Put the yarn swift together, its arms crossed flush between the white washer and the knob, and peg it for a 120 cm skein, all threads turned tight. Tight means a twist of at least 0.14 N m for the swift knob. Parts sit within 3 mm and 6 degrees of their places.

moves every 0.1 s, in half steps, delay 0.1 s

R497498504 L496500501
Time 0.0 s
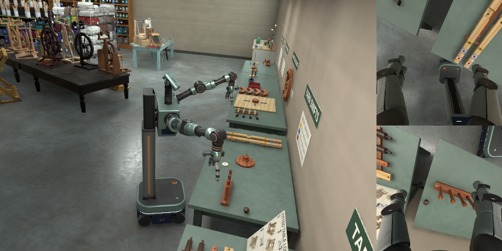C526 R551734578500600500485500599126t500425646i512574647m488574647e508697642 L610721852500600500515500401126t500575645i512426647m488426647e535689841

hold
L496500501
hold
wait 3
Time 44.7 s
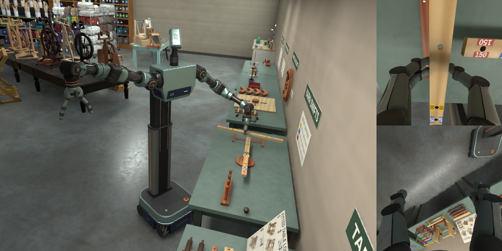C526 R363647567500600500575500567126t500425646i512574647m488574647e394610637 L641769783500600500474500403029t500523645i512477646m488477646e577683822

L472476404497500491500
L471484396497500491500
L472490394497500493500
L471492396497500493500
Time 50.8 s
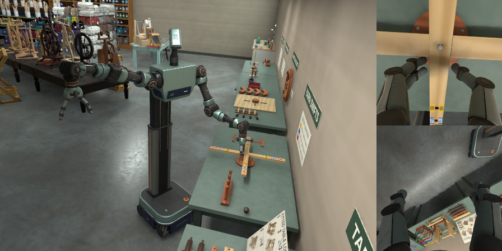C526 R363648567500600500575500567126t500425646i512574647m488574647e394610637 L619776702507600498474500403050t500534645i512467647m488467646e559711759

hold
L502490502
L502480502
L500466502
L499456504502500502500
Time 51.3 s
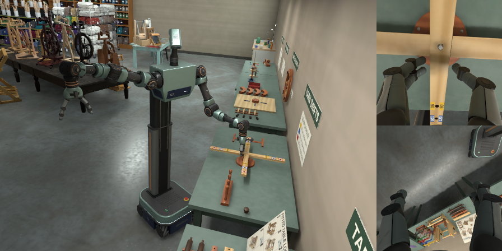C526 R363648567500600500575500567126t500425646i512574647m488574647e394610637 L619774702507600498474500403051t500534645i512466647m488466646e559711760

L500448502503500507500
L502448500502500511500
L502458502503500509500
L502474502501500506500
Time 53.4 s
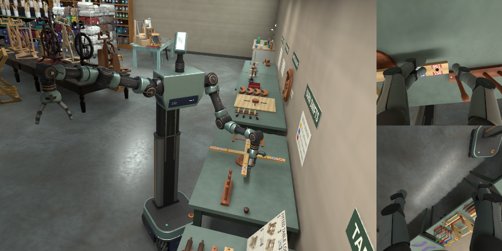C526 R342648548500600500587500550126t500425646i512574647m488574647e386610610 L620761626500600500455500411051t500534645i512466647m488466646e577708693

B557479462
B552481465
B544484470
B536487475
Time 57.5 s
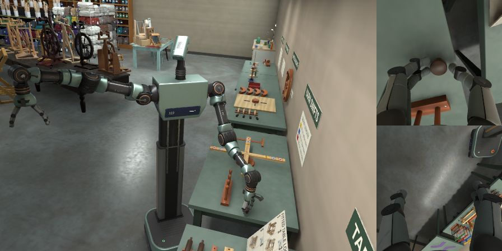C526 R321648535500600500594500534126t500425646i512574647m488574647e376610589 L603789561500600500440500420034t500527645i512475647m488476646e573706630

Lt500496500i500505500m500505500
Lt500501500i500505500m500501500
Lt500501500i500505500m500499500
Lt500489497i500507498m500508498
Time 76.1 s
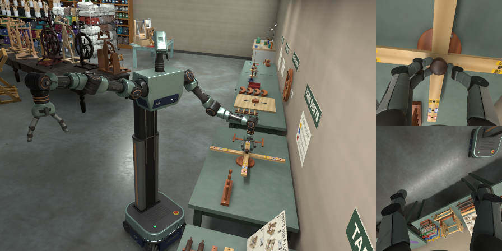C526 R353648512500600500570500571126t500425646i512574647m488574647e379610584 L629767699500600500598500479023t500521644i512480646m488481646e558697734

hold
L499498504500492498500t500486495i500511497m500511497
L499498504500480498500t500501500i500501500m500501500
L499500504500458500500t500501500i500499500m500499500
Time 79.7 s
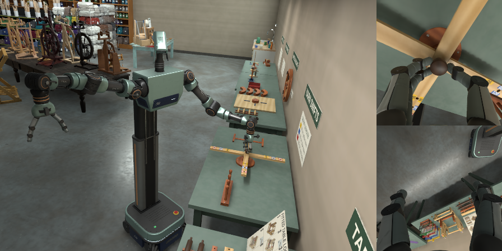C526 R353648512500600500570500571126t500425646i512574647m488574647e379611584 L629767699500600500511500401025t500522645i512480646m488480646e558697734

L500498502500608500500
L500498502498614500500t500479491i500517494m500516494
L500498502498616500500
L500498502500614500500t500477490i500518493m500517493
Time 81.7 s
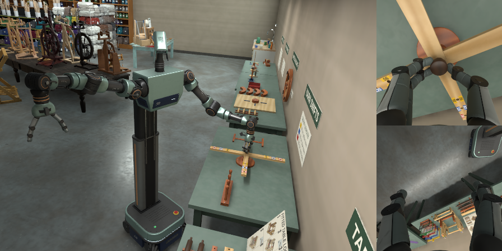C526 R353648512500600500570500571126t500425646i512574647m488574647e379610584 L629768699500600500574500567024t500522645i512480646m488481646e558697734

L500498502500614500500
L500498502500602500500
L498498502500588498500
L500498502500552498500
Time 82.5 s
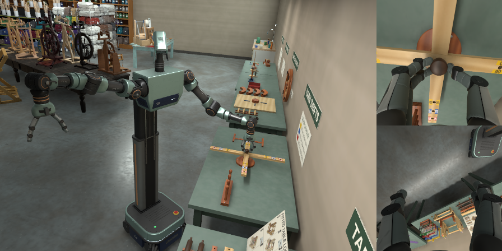C526 R353648512500600500570500571126t500425646i512574647m488574647e379610584 L629768699500600500598500479024t500522645i512480646m488481646e558697734

L500498502500492500500t500478491i500517494m500516494
L500498502500480500500t500492497i500506498m500506498
L499498504498458500500t500501500i500499500m500499500
L499498504498436500500t500502500i500498500m500498500
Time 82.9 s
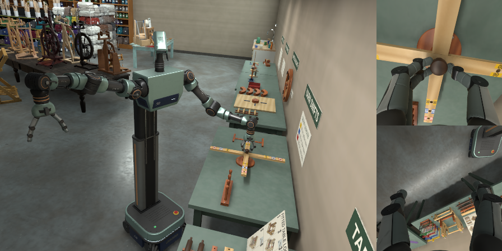C526 R353648512500600500570500571126t500425646i512574647m488574647e379611584 L629768699500600500599500489025t500522645i512480646m488480646e558697733

L499498504500412500500t500503500i500497500m500497500
L500500502500396500500t500503500i500497500m500497500
L500500502500390500500i500497500
L497500504500388500500t500501500i500497500m500497500
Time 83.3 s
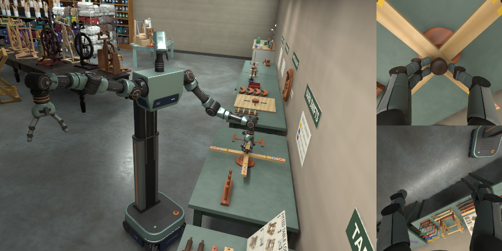C526 R353648512500600500570500571126t500425646i512574647m488574647e379610584 L629768699500600500585500552032t500526645i512476647m488477646e558697734

L497498504500386500500m500497500
L499498504500388500500t500501500
L500498502500388500500
L500498502500388500500
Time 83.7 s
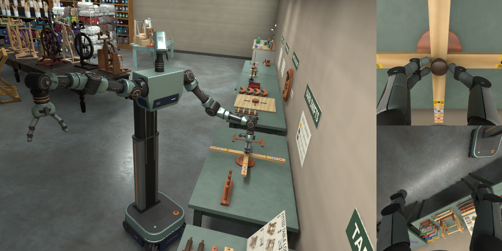C526 R353648512500600500570500571126t500425646i512574647m488574647e379610584 L629768699500600500521500598036t500527645i512474647m488474647e558697734

L500500502500386500500
L499498504500386500500
L498498502500386500500
L497498504500386500500
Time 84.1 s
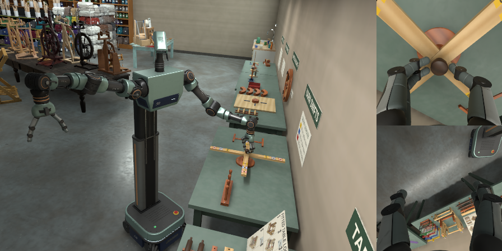C526 R353648512500600500570500571126t500425646i512574647m488574647e379610584 L629767699500600501443499582037t500528645i512474647m488474647e558697734

L500500502500388500500
L500500502500386500500
L500498502500386498500
L498498502500388498500
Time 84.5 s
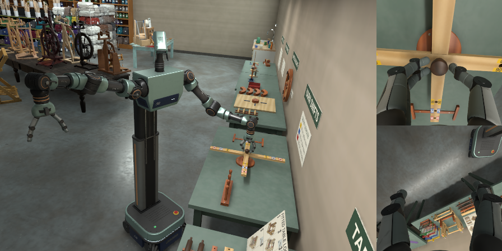C526 R353648512500600500570500571126t500425646i512574647m488574647e379610584 L629768699499600501401499514037t500528645i512474647m488474647e558697733

L500500502498388500500
L500500502498388500500
L500498502500388500500
L500498502500386500500
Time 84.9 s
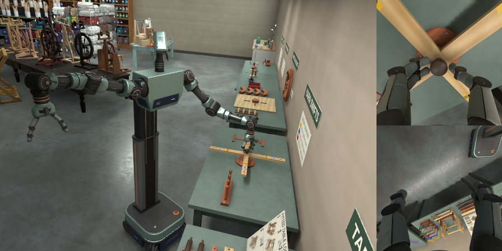C526 R353648512500600500570500571126t500425646i512574647m488574647e379610584 L629768699500600500422500438037t500528645i512474647m488474647e558697734

L500498502500386500500
L499498504500390500500t500497500i500504500m500504500
L499498504500400500500t500496500i500505500m500505500
L500500502500420500500t500496500i500505500m500505500
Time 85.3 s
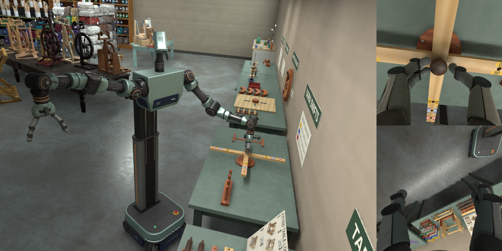C526 R353648512500600500570500571126t500425646i512574647m488574647e379610584 L629767699500600500498500400032t500525645i512477647m488476647e558697734

L500500502500442500500t500496500i500505500m500505500
L500498502500464500500t500501500i500502500m500505500
L500498502500494500500t500496499i500504499m500504499
L500500502500520500500t500484494i500512496m500512496
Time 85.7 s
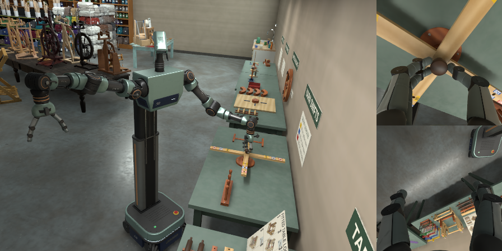C526 R353648512500600500570500571126t500425646i512574647m488574647e379610584 L629767699500600500527500404028t500525645i512479647m488479647e558697734

L500500502500550500500t500474489i500519492m500519492
L500498502500574500500t500480492i500515494m500515494
L500498502498594500500t500480492i500516494m500515494
L500498502498606500500i500515495
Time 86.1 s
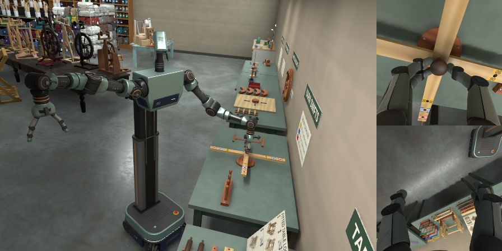C526 R353648512500600500570500571126t500425646i512574647m488574647e379611584 L629768699500600500486500401024t500522645i512480646m488480646e558697733

L500498502500610500500
L500498502500612500500
L500498502500612500500
L500498502498614500500
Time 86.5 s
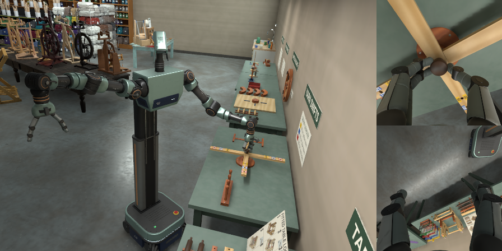C526 R353648512500600500570500571126t500425646i512574647m488574647e379610584 L629768699500600500419500441024t500522645i512480646m488480646e558697733

L500498502498612500500
L500498502500612500500t500477491i500518494m500518494
L500498502500614500500t500480493i500515495m500515495
L500498502500614500500
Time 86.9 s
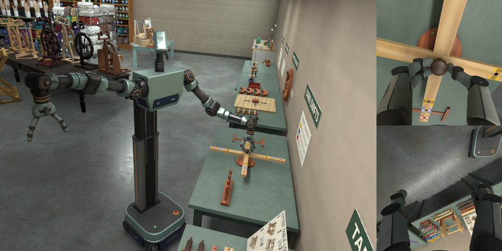C526 R353648512500600500570500571126t500425646i512574647m488574647e379610584 L629768699500600500402500518024t500522645i512480646m488480646e558697734

L500498502500612500500t500479491i500517494m500517494
L500498502500612500500t500476490i500519493m500519493
L500498502500614500500t500480492i500515495m500515495
L500498502500614500500
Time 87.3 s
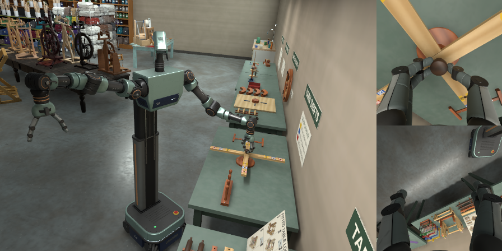C526 R353648512500600500570500571126t500425646i512574647m488574647e379610584 L629768699500600500447500585024t500522645i512481646m488481646e558697734

L500498502500612500500
L500498502500612500500
L500498502500612500500
L500498502500614500500
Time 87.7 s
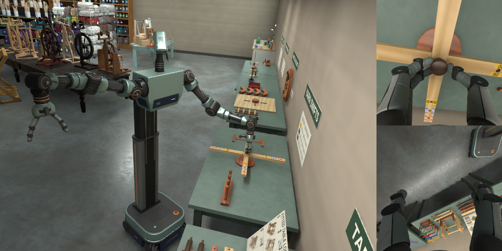C526 R353648512500600500570500571126t500425646i512574647m488574647e379610584 L629768699500600500525500597024t500522645i512480646m488480646e558697734

L500498502500612500500
L500498502500612500500
L500498502500610500500
L500498502500610500500
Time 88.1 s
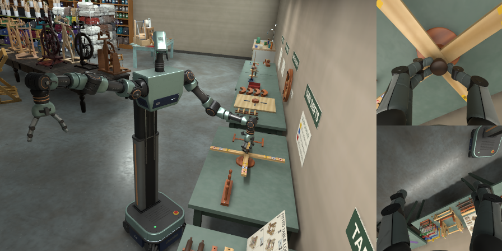C526 R353648512500600500570500571126t500425646i512574647m488574647e379610584 L629768699500600500588500548024t500522645i512480646m488480646e558697734

L498498502500602500500
L498498502500588500500
L498498502500552500500
hold
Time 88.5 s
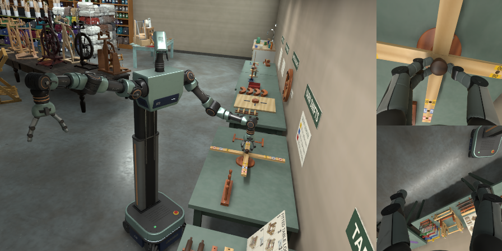C526 R353648512500600500570500571126t500425646i512574647m488574647e379610584 L629768699500600500598500483024t500522645i512480646m488480646e558697734

hold
L500498502500500500500
hold
hold
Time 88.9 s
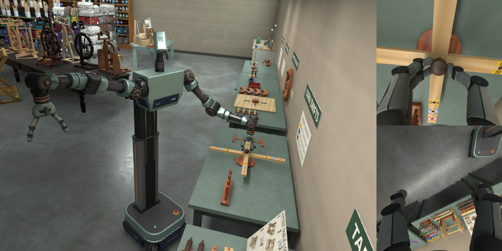C526 R353648512500600500570500571126t500425646i512574647m488574647e379610584 L629768699500600500598500479024t500522645i512480646m488480646e558697734

L500498502500492500500t500485495i500512496m500512496
L500498502500482500500t500495499i500504499m500504499
L500498502500460500500t500501500i500499500m500499500
L500498502500436500500t500502500i500498500m500498500
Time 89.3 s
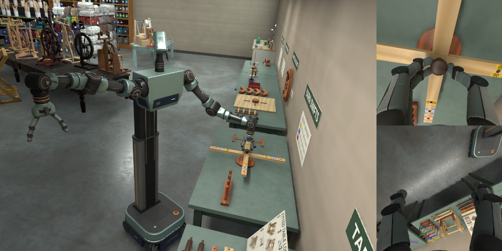C526 R353648512500600500570500571126t500425646i512574647m488574647e379610584 L629768699500600500599500489026t500523645i512480647m488480647e558697733

L500500502500414500500t500503500i500497500m500497500
L500500502500396500500t500503500i500497500m500497500
L497500504500388500500i500497500
L497498504500390498500i500497500m500497500
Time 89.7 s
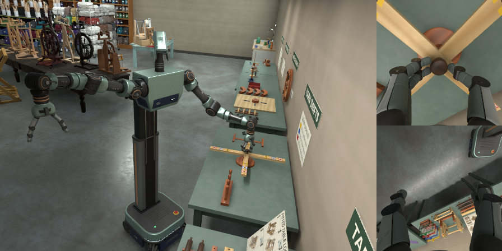C526 R353648512500600500570500571126t500425646i512574647m488574647e379611584 L629768699500600500585500552033t500526645i512476647m488476647e558697733

L499498504500390498500
L499498504498390500500
L500498502498390500500
L499500504500390500500
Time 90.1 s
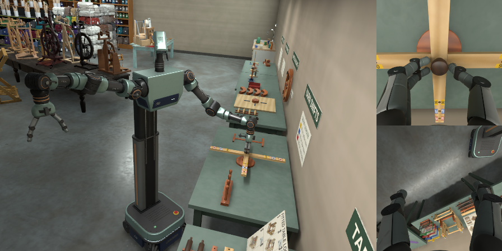C526 R353648512500600500570500571126t500425646i512574647m488574647e379610584 L629768699500600500523500597036t500527645i512474647m488474647e558697734

L500500502500386500500t500501500
L500498502500388500500
L500498502500390500500
L497498504500388500500
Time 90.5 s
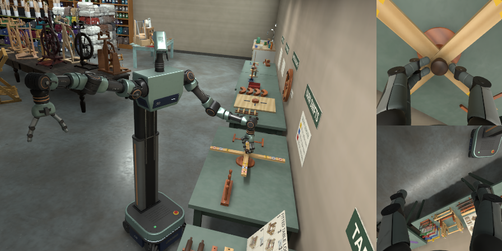C526 R353648512500600500570500571126t500425646i512574647m488574647e379610584 L629768699500600501445500584037t500528645i512474647m488474647e558697734

L497500504498388500500
L500500502498388500500
L500498502500386500500
L500498502500388500500
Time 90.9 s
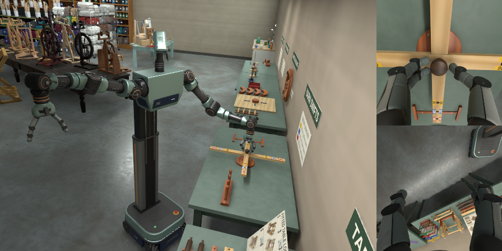C526 R353648512500600500570500571126t500425646i512574647m488574647e379610584 L629768699500600500402500518037t500528645i512474647m488474647e558697734

L500498502500388500500
L500498502500388500500
L500498502500388500500
L500500502500388500500
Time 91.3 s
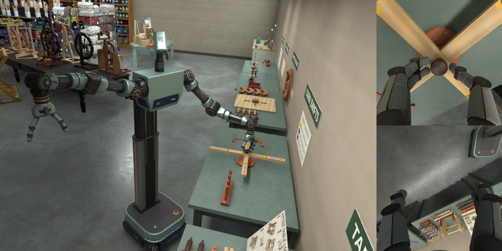C526 R353648512500600500570500571126t500425646i512574647m488574647e379610584 L629768699500600500419500441037t500528645i512474647m488474647e558697734

L500500502500388500500
L500500502500388500500
L500498502500388500500
L500498502500390500500t500496500i500505500m500505500
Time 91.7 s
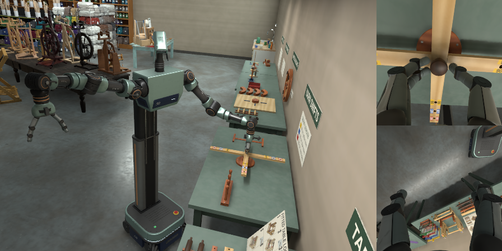C526 R353648512500600500570500571126t500425646i512574647m488574647e379610584 L629768699499600500487500401037t500528645i512474647m488474647e558697733

L500498502500404498500t500495500
L499498504500420498500t500495500i500505500m500505500
L499500504500442500500t500495500i500505500m500505500
L500500502500466500500t500501500i500501500m500506500
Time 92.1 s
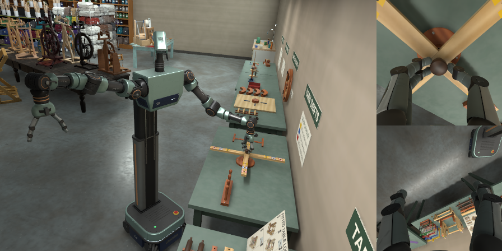C526 R353648512500600500570500571126t500425646i512574647m488574647e379610584 L629768699500600500550500413028t500524646i512478647m488478647e558697734

L500500502500492500500t500495499i500504499m500504499
L498500502500518500500t500483494i500512496m500512496
L500500502498546500500t500473488i500520492m500520492
L500500502500570500500t500470485i500523490m500522490
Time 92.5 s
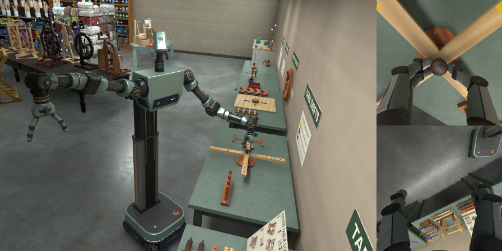C526 R353648512500600500570500571126t500425646i512574647m488574647e379611584 L629768699500600500550500413025t500522645i512480647m488480647e558697734

L499498504500590500500i500523491m500523490
L499498504500602500500t500471486i500523491
L499498504500606500500
L499498504500606500500
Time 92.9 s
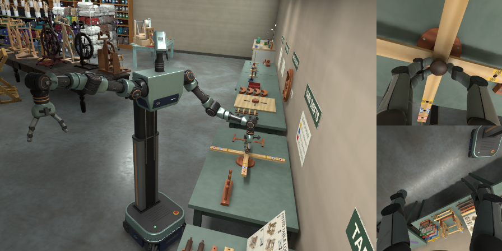C526 R353648512500600500570500571126t500425646i512574647m488574647e379611584 L629768699500600500486500401024t500521645i512480646m488480646e558697734

L499498504500608500500
L500498502500606500500
L500498502500606502500
L500498502500606502500
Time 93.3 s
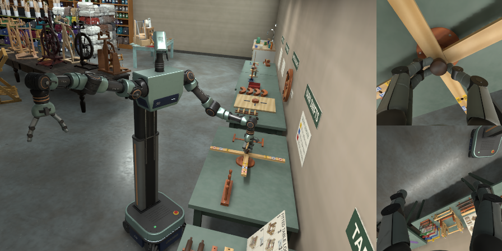C526 R353648512500600500570500571126t500425646i512574647m488574647e379610584 L628768699500600501421501439024t500521645i512480646m488480647e558698734

L500498502498610500500
L500498502498608500500
L500498502500606500500
L500498502500608500500
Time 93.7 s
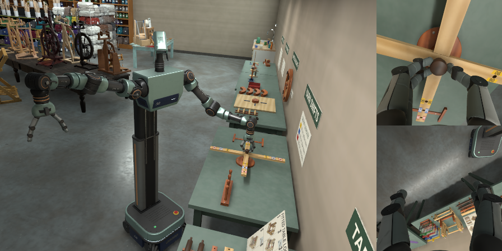C526 R353648512500600500570500571126t500425646i512574647m488574647e379610584 L628768699500600500401500513024t500521645i512480646m488480646e558698734

L500498502500606500500
L500498502500608500500
L500498502500608500500
L500498502500608502500
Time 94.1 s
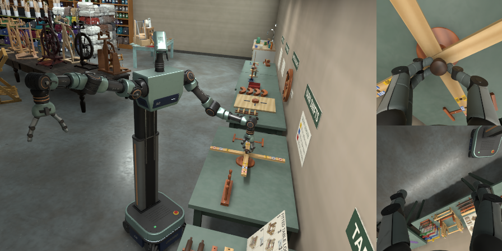C526 R353648512500600500570500571126t500425646i512574647m488574647e379610584 L629768699500600500438500578024t500521645i512480646m488480646e558698734

L500498502500608500500
L500498500500606500500
L500498500500606500500
L500498500500606500500
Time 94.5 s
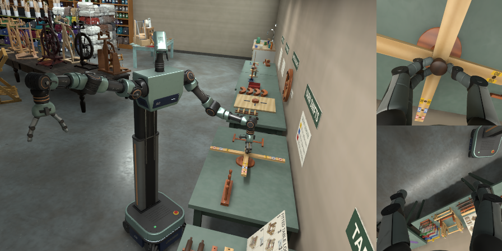C526 R353648512500600500570500571126t500425646i512574647m488574647e379610584 L629768699500600500511500599024t500521645i512480646m488481646e558697734

L500498500500598500500
L498498500500586500500
L498498502500570500500
L498498502500558500500
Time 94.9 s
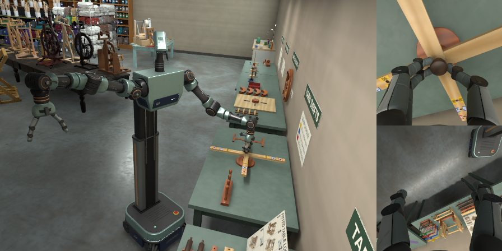C526 R353648512500600500570500571126t500425646i512574647m488574647e379610584 L629768699500600500570500571024t500521645i512480646m488481646e558697734

L498498502500546500500
L498498502500532500500
L498498502500518500500
hold
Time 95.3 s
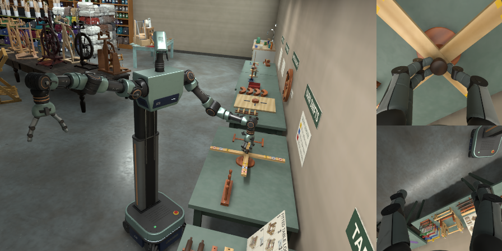C526 R353648512500600500570500571126t500425646i512574647m488574647e379610584 L629768699500600500587500549023t500521645i512480646m488482646e558697734

hold
Lt500478491i500518494m500516494
Lt500492497i500506498m500506498
Lt500501500i500499500m500499500
Lt500502500i500498500m500498500
Lt500502500i500497500m500497500
